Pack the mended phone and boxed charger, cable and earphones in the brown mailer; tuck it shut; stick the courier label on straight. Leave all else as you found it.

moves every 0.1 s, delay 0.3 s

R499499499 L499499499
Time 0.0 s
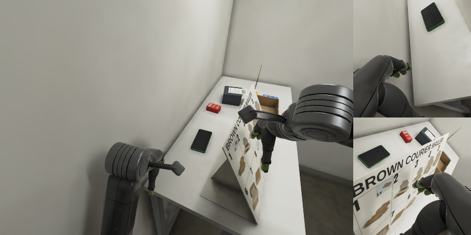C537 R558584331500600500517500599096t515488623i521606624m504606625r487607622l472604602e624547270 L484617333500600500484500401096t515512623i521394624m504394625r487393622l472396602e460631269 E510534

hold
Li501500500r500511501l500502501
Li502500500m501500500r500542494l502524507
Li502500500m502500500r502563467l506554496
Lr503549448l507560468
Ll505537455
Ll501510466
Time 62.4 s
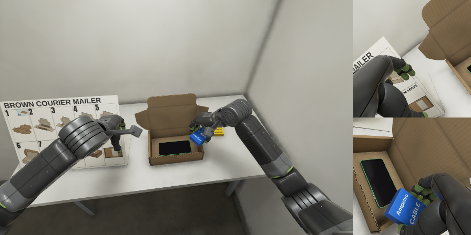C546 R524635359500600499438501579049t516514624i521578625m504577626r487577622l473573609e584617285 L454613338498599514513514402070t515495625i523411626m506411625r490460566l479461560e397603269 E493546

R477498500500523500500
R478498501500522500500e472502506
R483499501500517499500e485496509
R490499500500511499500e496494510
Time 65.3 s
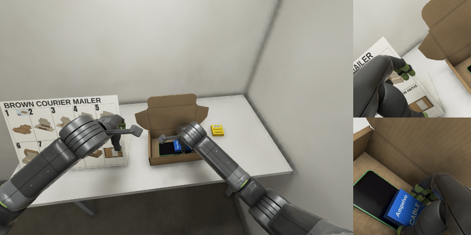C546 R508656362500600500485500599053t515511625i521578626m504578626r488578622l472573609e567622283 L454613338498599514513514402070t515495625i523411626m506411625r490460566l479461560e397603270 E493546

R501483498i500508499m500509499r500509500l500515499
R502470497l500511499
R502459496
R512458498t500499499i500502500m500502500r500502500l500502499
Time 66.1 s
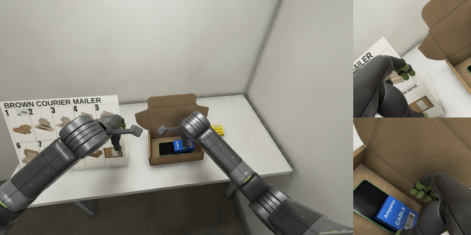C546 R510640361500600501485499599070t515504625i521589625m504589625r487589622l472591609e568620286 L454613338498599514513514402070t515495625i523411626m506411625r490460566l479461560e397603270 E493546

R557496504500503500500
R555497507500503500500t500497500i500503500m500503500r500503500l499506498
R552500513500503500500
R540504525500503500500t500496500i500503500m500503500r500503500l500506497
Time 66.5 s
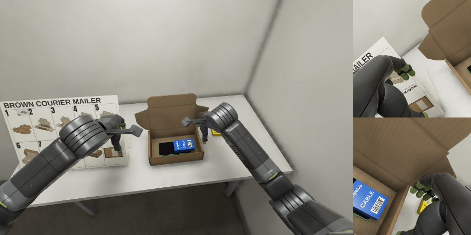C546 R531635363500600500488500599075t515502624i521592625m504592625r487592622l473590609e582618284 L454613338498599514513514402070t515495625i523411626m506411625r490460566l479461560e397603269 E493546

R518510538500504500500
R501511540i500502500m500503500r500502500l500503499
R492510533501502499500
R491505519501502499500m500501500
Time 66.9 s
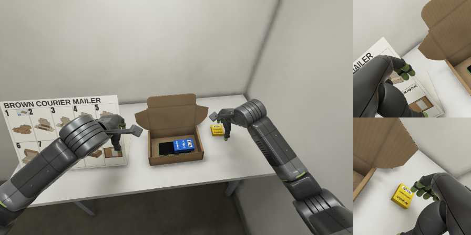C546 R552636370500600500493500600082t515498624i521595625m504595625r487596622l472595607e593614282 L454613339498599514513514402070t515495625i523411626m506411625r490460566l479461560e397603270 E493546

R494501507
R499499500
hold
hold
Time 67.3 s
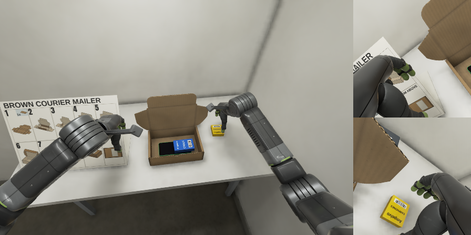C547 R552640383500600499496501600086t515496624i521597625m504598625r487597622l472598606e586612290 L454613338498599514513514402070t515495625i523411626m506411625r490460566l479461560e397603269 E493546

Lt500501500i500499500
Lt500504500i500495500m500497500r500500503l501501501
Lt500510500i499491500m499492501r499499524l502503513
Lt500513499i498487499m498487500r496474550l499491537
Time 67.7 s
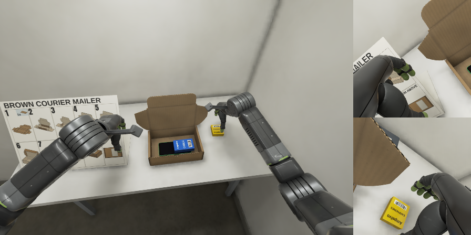C546 R551640384500600500497500600086t515496624i521597625m504598625r487597622l472598606e585612291 L454613338498599514513514402070t515495625i523411626m506411625r490460566l479461560e397603270 E493546

Lt500512498i498492499m498487499r496448550l493460546
Li498496499m499491499r498438527l491434526
Li499497499l492448504
Ll500478495
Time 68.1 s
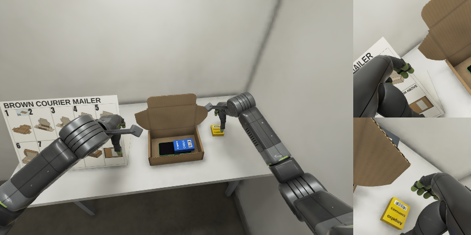C546 R551640384500600500497500600086t515496624i521597625m504598625r487597622l472598606e585612291 L454613338498599514513514402089t515505625i522400625m505402626r489457595l480464578e397603269 E493546

Lr501494498l501493497
Ll501496498
Ll500496498
hold
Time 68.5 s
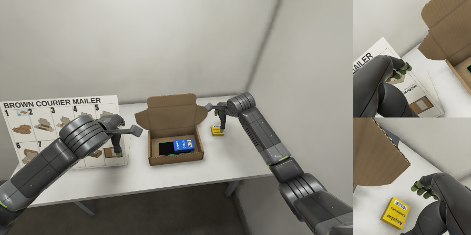C546 R551640384500600500497500600086t515496624i521597625m504598625r487597622l472598606e585612291 L454613338498599514513514402096t515512623i521395624m504394625r487396623l471400605e397603269 E493546

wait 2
R500506502
R500514504
R499523505
R499527505
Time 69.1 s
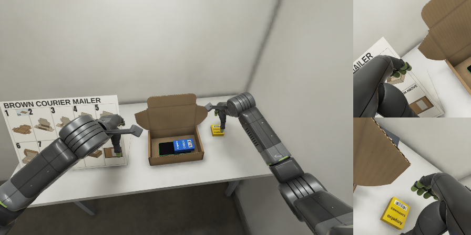C546 R551641384500600500497500600086t515496624i521597625m504598625r487597622l472598606e585612291 L454613338498599514513514402096t515512623i521394624m504394625r488393621l472396602e397603269 E493546

R500527503
R500523501t500505500i500496500m500497500r500498500l500499500
R500518500t500510500i500491500m500491500r500492500l500495502
R500513500t500514500i500487500m500488500r500489500l500494503
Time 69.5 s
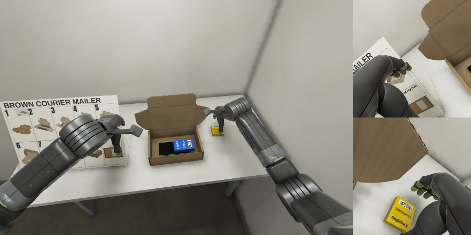C546 R551650386500600500497500600086t515496624i521597625m504598625r487597622l472598606e583613290 L454613338498599514513514402096t515512623i521394624m504394625r488393621l472396602e397603269 E493546

R500508499t500513500i500487500m500488500r500489500l500491503
Rt500512500i500487500m500488500r500488500l500487502
Rt500500501i500499500m500493500r500492500
Rt501508500i500497500m500501500r500496500
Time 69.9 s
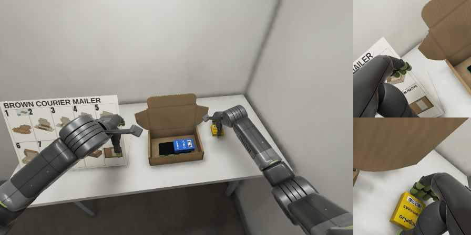C546 R551658387500600500497500600068t515506624i521588625m504589625r487590622l472594607e581615289 L454613338498599514513514402096t515512623i521394624m504394625r488393621l472396602e397603269 E493546

R501499499t501519498i500494499m500501499r500499500
R501497499t501525496i500491499m500499499r500498499
R500489499i500490499m500496499r500498499
R500479499t500522496i500485498m500493499l500498500
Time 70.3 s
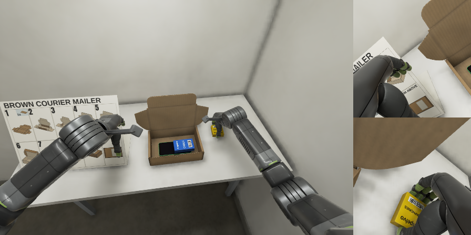C546 R551659387500600500497500600057t515510625i521582625m504582625r487581622l472581609e581615289 L454613338498599514513514402096t515512623i521394624m504394625r488393621l472396602e397603269 E493546

R500466500
R500459498r501497500
R497454490500499500500i499486499e511491505
R495457478
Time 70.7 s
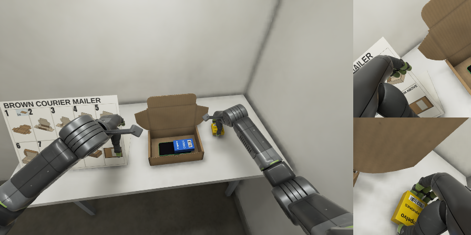C546 R551655386500600500497500600054t516514624i521583625m504583625r487583621l472580609e582614289 L454613338498599514513514402096t515512623i521394624m504394625r488393621l472396602e397603269 E493546

R491472463500498500500
R485488452499497500500
R473497454499497500500
R461499464499497500500
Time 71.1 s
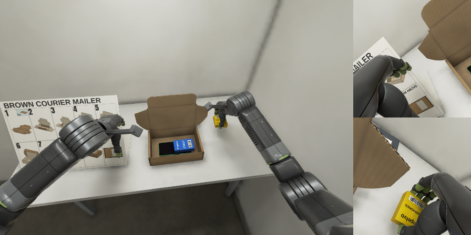C546 R550637382501600501496499600054t515513624i521582625m504583625r488582622l472579609e586611291 L454613338498599514513514402096t515512623i521394624m504394625r488393621l472396602e397603269 E493546

R450501477499497500500
R445501488500497500500
R444501493500497500500
R447501494499497500500
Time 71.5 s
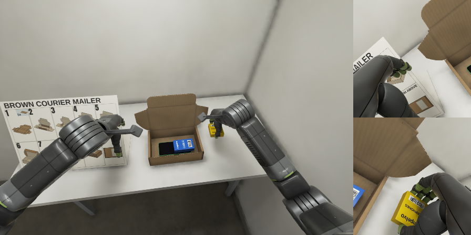C546 R540634365500600500492500600054t515513624i521582625m504582625r488582622l472579609e586616284 L454613339498599514513514402096t515512623i521394624m504394625r488393621l472396602e397603270 E493546

R457500495
R471499496500499501500
R486499497
hold
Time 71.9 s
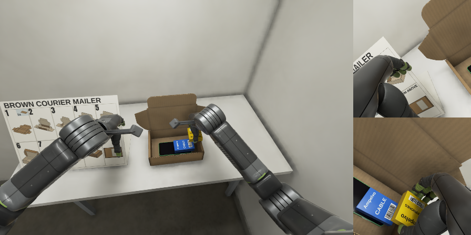C546 R517635361501600500488500599054t515513624i521582625m504582625r488582622l472579609e572619287 L454613338498599514513514402096t515512623i521394624m504394625r488393621l472396602e397603269 E493546

R501499499
hold
Rt499522496r500497500
hold
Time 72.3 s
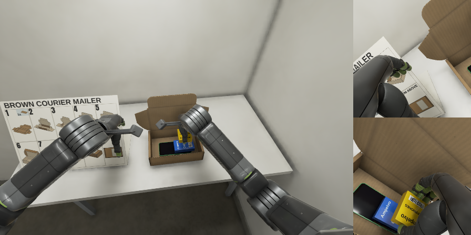C546 R509635360500600500487500599054t515513624i521582625m504582625r488582622l472579609e566619288 L454613338498599514513514402096t515512623i521394624m504394625r488393621l472396602e397603270 E493546

hold
hold
hold
hold
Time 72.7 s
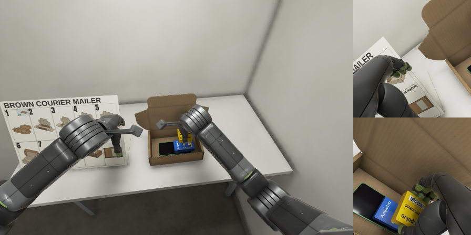C546 R509635360500600500487500599054t514513624i521582625m504583625r487583622l472579609e566619288 L454613338498599514513514402096t515512623i521394624m504394625r488393621l472396602e397603269 E493546

R500509501500499500500 L494502493499499501500t500498501i500502501m500502501r500502500l500501501
R500520503 L486505486497498501500t500494501i500506501m500504500r500503500l500502501
R500527503500499500500 L475509478494496501500m500505500r500505500l500503502
R500528502501499500500t501517498i500490499m501495500r500498500 L467513472493495502500t500494501i500506501m500505500r500505500l500504502e475492472
R500525501t500506500i500497500m500498500r500499500 L463515468492495502500t500495500i500504500m500505500r500505500l500505503e471488466
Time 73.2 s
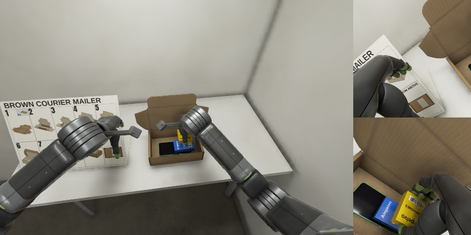C546 R509638360500600499486500599054t514513624i521582625m504583625r487583622l472579609e566619288 L452614337497599513514513402096t515511623i521395624m504395625r488395621l472397603e396603269 E493546

R500518500t500499500i500501500m500501500r500501500l500501500 L463515467491495502500t500494500i500505500m500505500r500505500l500503502
R500509499t500499500i500501500l500502500 L462515468491494503500t500495500i500504500m500505500r500505500l501506503
R501502499t500499500i500502500m500502500r500502500l500503500 L465514470492494503500t500494500i500505500m500505500r500505500l501503501
Rt500499500i500502500m500503500r500503500l500503500 L473511476494496502500i500505500m500505500r500506500l500504502
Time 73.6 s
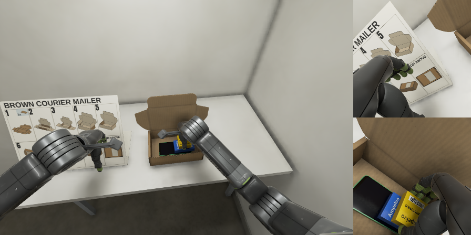C546 R509650362500600500485500599056t514512624i521582625m504583625r487583622l472579609e567621285 L438620325495600502520503402085t515503624i521404626m504401625r488401621l472402606e387600257 E493546

R501498500t500494500i500505500m500506500r500506500l500507500 L482507483496497501500m500505500r500505500
R501491499t500491500i500508500m500507500r500507500l501509499 L491503491t500494500m500502500
R501482498t501497500i500501500m500501500r500501500l501505499 Lt500499500m500502500
R502471496500500501500t501498500i500501500m500501500r500501500l501502500e504495507 L501499500499500501500
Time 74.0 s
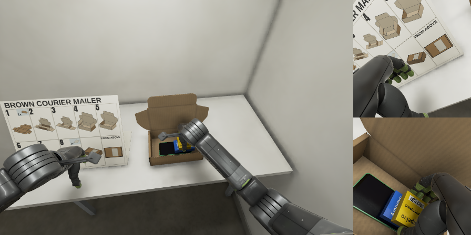C546 R509651362500600500485500599063t514509624i521586625m504587625r487587622l472584610e568622284 L423626312492599491528493404072t515496624i521410625m504409625r488409621l472408608e376591241 E493546

R504465492500500504500t501503500i500498500m500497500r500498500l500496500 Lt500502500
R507474485502500511500t500505500i500495500m500495500r500495500
R509488478503500517500t500508500i500493500m500492500r500493500l500494500
R511498475504500521500t500511500i500489500m500489500r500489500l500494500
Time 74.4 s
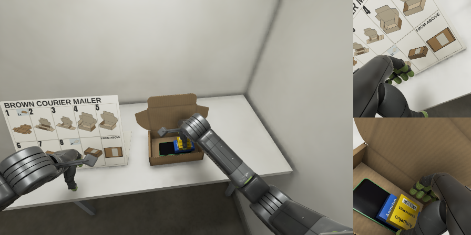C546 R509642361499600501485499599071t515504624i521589625m504590625r487590622l473590609e568621286 L422626311492599490528492404069t515495624i521411625m504410625r488410621l472408608e376591240 E493546

R511501475504500522500t500503500i500499500m500499500r500495500l500497500
R510502477504500521500t500510499i500495499m500498499r500495500l500496500
R509503479504500519500t500502500i500496500m500496500r500496500l500495500
R507503483503500515500t500506500i500490500m500489500r500491500l500490500
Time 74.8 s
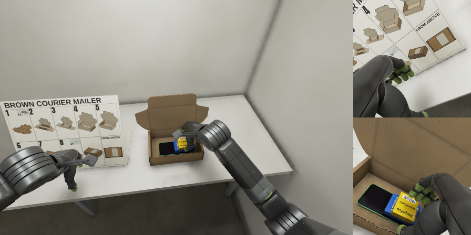C546 R512637351470595506487490599051t515514625i521580626m504580625r487579622l473581609e579626271 L422626311491599489528492404070t515495624i521411625m504410625r488410621l472408608e376591241 E493546

R505502488502500511500t500509500i500489500m500489500l500494500
R503500495t500502500i500499500m500501500r500496500
R502500499500500502500t500509498i500497499m500500499r500496500l500497500
Rt500502500i500497500m500495500r500496500
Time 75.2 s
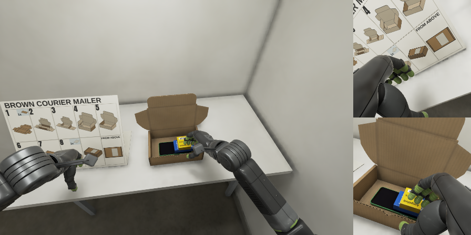C546 R513638344451586510490483598039t515519624i521573625m504573625r487573622l473573609e585627258 L422626311491599489528492404070t515495624i521411625m504410625r488410621l472408608e376591241 E493546

Rt500503500m500496500l500497500
Rm500496501
Rt500505500i500498500m500499500
R500500501t501513497i500494498m500497499 L501499501
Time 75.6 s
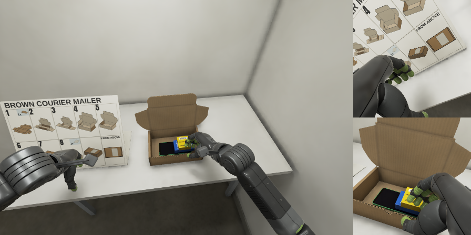C546 R514638343448585510490482598027t515526624i521568625m504569625r487567622l473570609e587627255 L422626311491599489528492404070t515495624i521411625m504410625r488410621l472408608e376591241 E493546

Rt500501500i500499500m500499500
Rt500496501i500502501 L501500501
Rt499493502
hold
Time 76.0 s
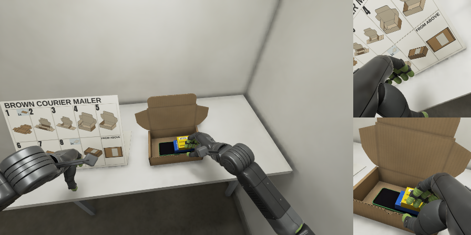C546 R514638343448585510490482598016t516534623i521563624m504566625r487567622l473569609e587627255 L422626312491599490528492404070t515495624i521411625m504410625r488410621l472408608e376591241 E493546

hold
R501507500
R500516500
R497522500
R494522501
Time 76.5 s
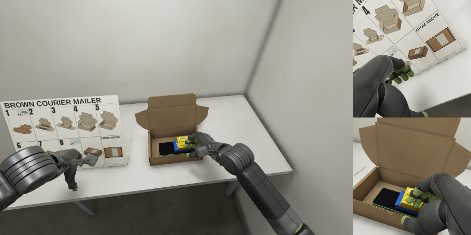C546 R514638343448585510490482598024t515528625i521566626m504567625r487567622l473569609e587627255 L422626312491599489528492404070t515495624i521411625m504410625r488410621l472408608e376591241 E493546

R492519502
R492515502t500504500i500496500m500497500r500497500l500497500
R495508502t500506500i500494500m500495500r500494500l500495500
R499502501t500506500i500494500m500495500
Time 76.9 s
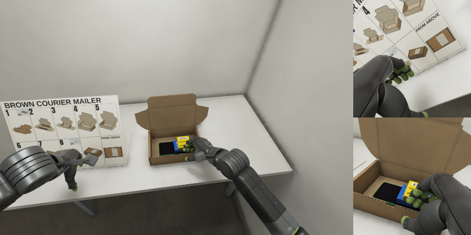C546 R512646344448585510490482598024t515528625i521566626m504567625r487567622l473569609e585628253 L422626312491599489528492404070t515495624i521411625m504410625r488410621l472408608e376591241 E493546

Rt500505500i500494500m500495500r500494500l500495500
Rt500505500i500494500m500495500r500494500l500495500
Rt500505500i500493500m500495500r500494500l500495500
Rt500505500i500493500m500495500r500494500l500495500
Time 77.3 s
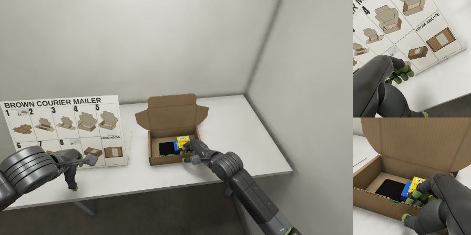C546 R510651344448585510490482598014t515533625i521561626m504562625r487562622l473565609e583629253 L422626312491599489528492404070t515495624i521411625m504410625r488410621l472408608e376591241 E493546

Rt500505500i500496500m500495500r500495500l500495500
R501500499t500502500i500498499m500494500l500495500
R503500494t501511496i499491497m500498499r501497499l500493500
R506500488t502522490i499485494m501497497r501496498
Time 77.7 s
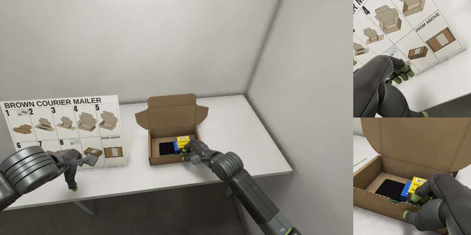C546 R510651344448585510490482598002t515538625i521555627m504556626r487554622l472558609e583629253 L422626312491599489528492404070t515495624i521411625m504410625r488410621l472408608e376591241 E493546

R511500481t503531485i499483493m501496496r501496498
R515500476i499485493l501498499
R520500476i500485493
R526500481t505529486m500497499r500498499
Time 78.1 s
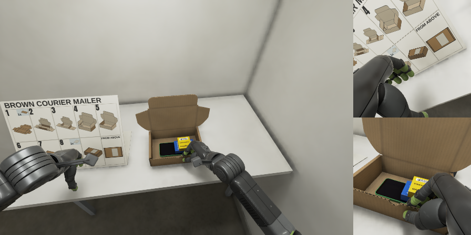C546 R511651342448585510490482598000t515538625i521551626m504552625r488552622l472551609e584629250 L422626312491599489528492404070t515495624i521411625m504410625r488410621l472408608e376591241 E493546

R530500490i503484493
R531500499t504523491i503490497m500498500r500499499
R525500503t501508498i501496499m500499500r500499500
R517500503t499500500i499501500m500500499r501500500
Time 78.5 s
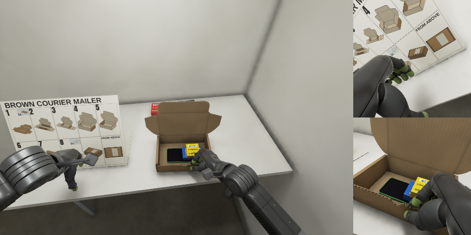C546 R519650332448585510490482598000t514539625i517551625m504552624r488550621l472550609e593625241 L422626312491599489528492404070t515495624i521411625m504410625r488410621l472408608e376591241 E493546

R509500502t499499500m500501499r500501500l500501500
Rt500499499i498502500m500502499r500502500l499502500
Rt500499499i498504501m500503500r500503500l500503500
R501499500t500496499i499510500m500507501r500508500l499508500
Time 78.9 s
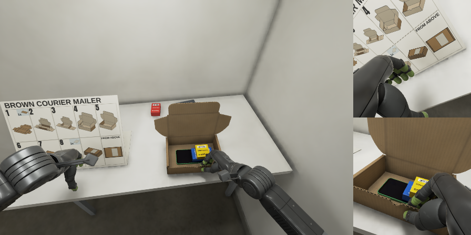C546 R530650332448585510490482598000t514537625i518552626m504552624r488551622l473550609e603620239 L422626312491599489528492404070t515495624i521411625m504410625r488410621l472408608e376591241 E493546

R505493500t500490499i501513498m500511501r500509500l500513500
R508485499t501491500i503513499m500508501r500508500
R509475498t501495500i502508500m500506501r500508500l500509501e514490503
R507468498500500498500i503504501m500503501r500506500l500506500e513491506
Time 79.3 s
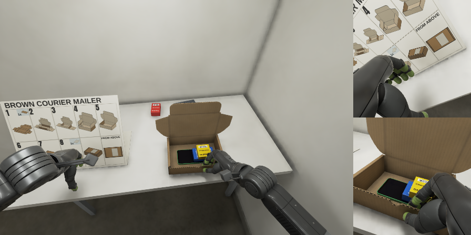C546 R530650332448585510490482598006t514535624i516555626m504556624r488555621l472554609e603619239 L422626312491599489528492404070t515495624i521411625m504410625r488410621l472408608e376591241 E493546

R496471497500501492500t500497500i502504500m500506500r500507500l500507500e498502511
R485479495501501484500t500498500i502502500m500503500r500503500l500504500
R479487493501502480500t500493500i501506500m500507500r500507500l500507500
R478491493501502479500t500497500i500503500m500503500r500503500l500503500
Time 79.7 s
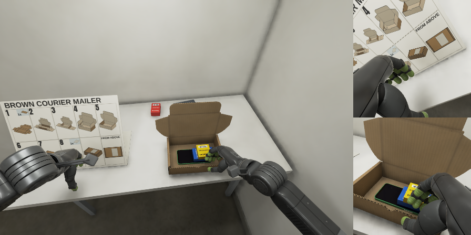C546 R533639331450586511490482598025t515527624i520567625m504566625r488566621l472568609e607617242 L422626312491599489528492404070t515495624i521411625m504410625r488410621l472408608e376591241 E493546

R478493493500502479500t500493500i500507500m500507500r500507500l500507500
R480493494500502479500t500498500i500502500m500502500r500502500l500502500
R485495495500501484500t500494500i500506500m500506500r500506500l500506500
R490497496500501489500
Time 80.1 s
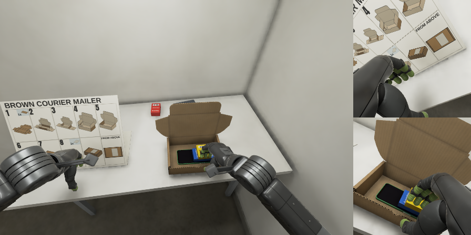C546 R527635329473595513488483598036t515522624i521572625m504572625r488572621l472575609e597623249 L422626312491599489528492404070t515495624i521411625m504410625r488410621l472408608e376591241 E493546

R496499498
R499499500500500498500
hold
R501500500
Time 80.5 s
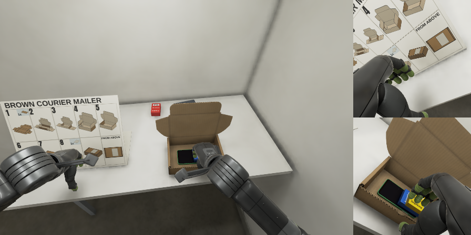C546 R521633326497599514487486598047t515516624i521578625m504578625r488578621l472581609e584628258 L422626312491599489528492404070t515495624i521411625m504410625r488410621l472408608e376591241 E493546

B500499499
B503491490
B508477475
B513463459
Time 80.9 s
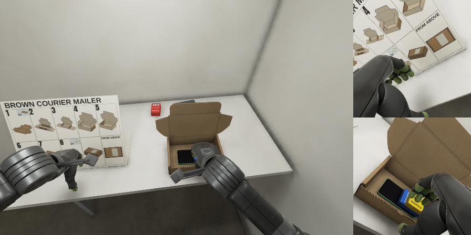C546 R521633326499599514487486598049t515515624i521579625m504579625r488579621l472582609e583628259 L422626312491599489528492404070t515495624i521411625m504410625r488410621l472408608e376591241 E493546

B516453449
B517451447
L501499501500500500500 B515456452
B510469466
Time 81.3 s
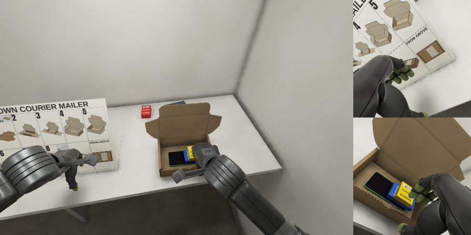C546 R522633327499599514487486598049t515515624i521579625m504579625r488579621l472582609e587628261 L424626313492599490528493404070t515495624i521411625m504410625r488410621l472408608e379592243 E493546

B505485483
hold
hold
hold
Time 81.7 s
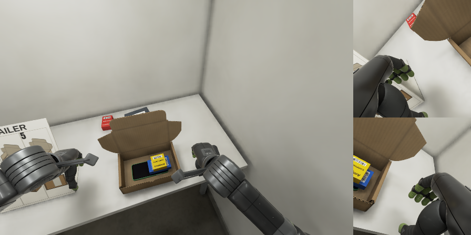C547 R520634325498599513487487598049t515515624i521579625m504579625r488579621l472582609e580628257 L421626311491599489528492404070t515495624i521411625m504410625r488410621l472408608e373591239 E493546

hold
hold
hold
hold
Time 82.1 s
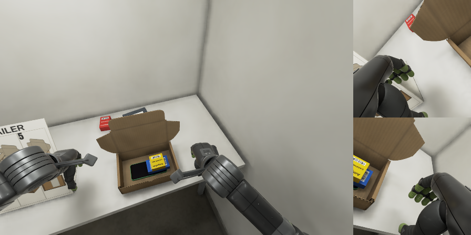C546 R521633326499599514487486598049t515515624i521579625m504579625r488579621l472582609e584628260 L423626312492599490528492404070t515495624i521411625m504410625r488410621l472408608e377591242 E493546

L498500499
hold
L500499501t500501500
L500498508501500500500
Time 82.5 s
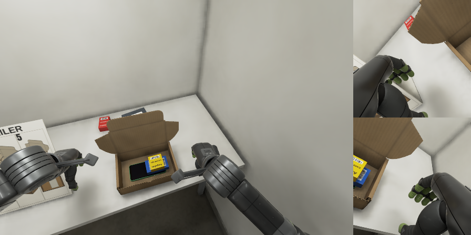C546 R520633326499599514487486598049t515515624i521579625m504579625r488579621l472582609e582628259 L422626312492599490528492404070t515495624i521411625m504410625r488410621l472408608e375591241 E493546

L498496518502500501500t500502500i500499500m500499500r500499500l500499500
L493494531503501501500
L490492542504501501500i500498500
L489492549504501501500t500501500m500499500r500499500l500499499
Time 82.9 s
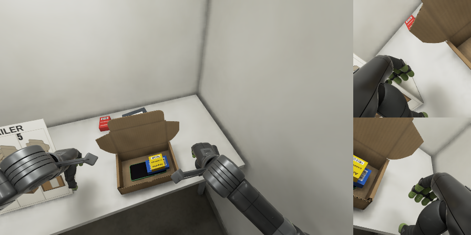C546 R521633326499599514487486598049t515515624i521579625m504579625r488579621l472582609e583628259 L422626313492599490528493404070t515496624i521411625m504410625r488410621l472408608e376591241 E493546

L489492552504501501500t500501500m500499500r500498500l500498499
L491493554503501501500
L493494553503501501500
L494496554
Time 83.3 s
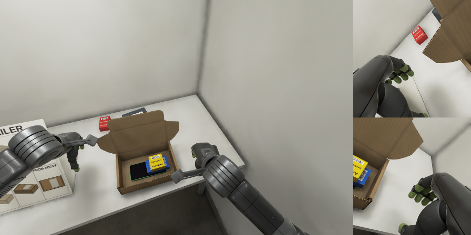C546 R521633326499599514487486598049t515515624i521579625m504579625r488579621l472582609e583628259 L418623329490599495527498404073t515497624i521409625m504409625r488409621l472409608e379594250 E493546

L495497554t500501500i500499500m500498500r500499500l499496499
L497499554501501500500
L498502553t500501500i500499500l500497499e523492536
L498510551501500499500t500505500i500495500m500496500r500496500l500496498e524492534
